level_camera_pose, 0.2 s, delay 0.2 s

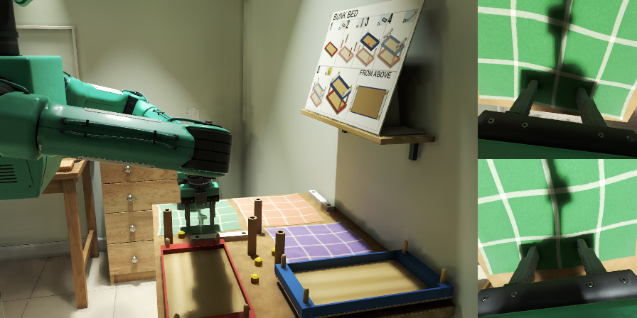R -115 501 1103, 0 100 0, 98 0 22, 61. L -150 502 1271, -1 100 0, -98 -1 -21, 61. Base. Camera 518, 0 26 96, 100 0 0
R471625526500600500598500522061 L462625568499600500402499479061 B500500500

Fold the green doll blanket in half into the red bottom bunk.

R471626526500600501598500522058 L463627568499600500402499479061
